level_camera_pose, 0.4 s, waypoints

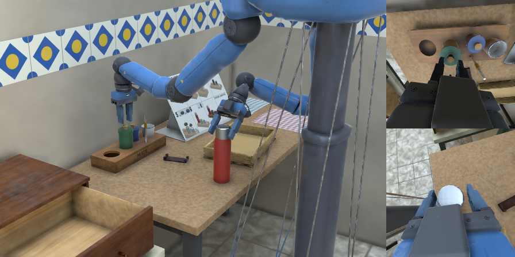R 106 668 1694, -42 71 -57, -81 0 59, 76. L -273 695 1906, 0 100 0, 72 0 69, 32. Base. Camera 866, 0 36 93, 100 0 0
R527667673458571443419500559076 L432674726500600500572500569032 B500500500

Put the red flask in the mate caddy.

R526667673458571443419500559046
